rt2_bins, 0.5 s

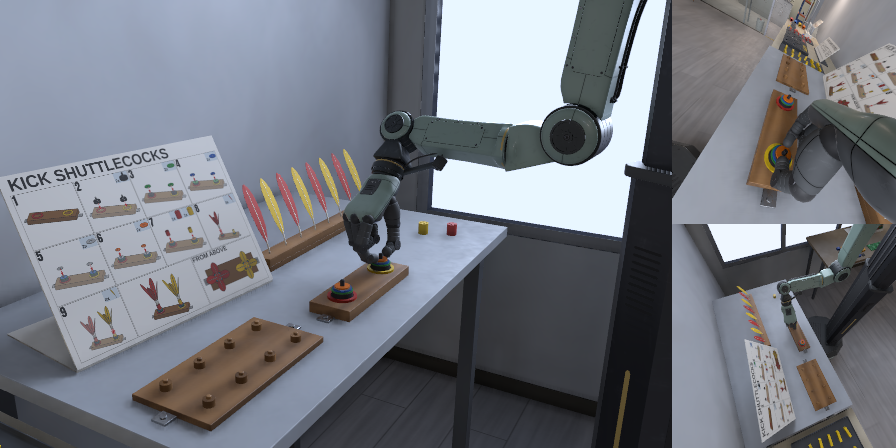R 345 252 877, -14 -5 -99, -26 97 -1, 9, tips 22 36 129, 24 75 131, 8 54 78, -13 50 69. Base. Camera -632 945 1344, 81 -49 -31, -52 -85 1

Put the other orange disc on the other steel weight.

0 128 128 128 128 128 128 231 127 125 129 128 132 129 128 128 128 128 128 128 128 128 128
